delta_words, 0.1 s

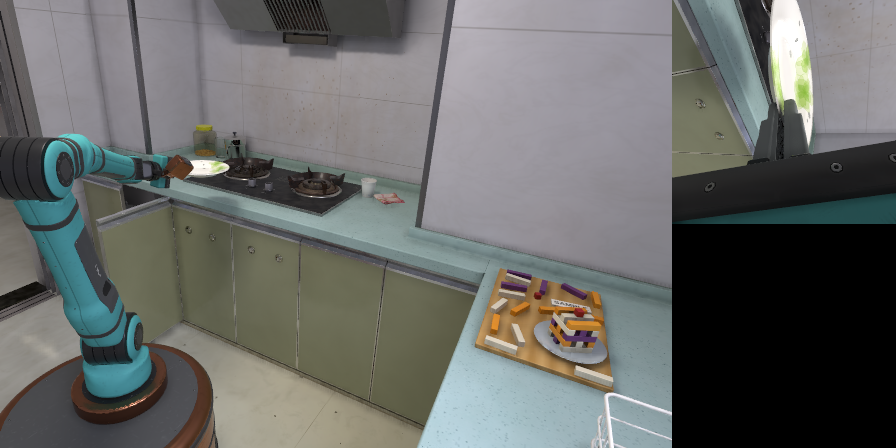R -541 463 1485, 47 26 84, 12 -97 23, 3. Base. Camera 1030, 2 39 92, 100 -6 0

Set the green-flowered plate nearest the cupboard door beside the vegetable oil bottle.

R up 1 near 1 tipaway 1 close 3 B515439491
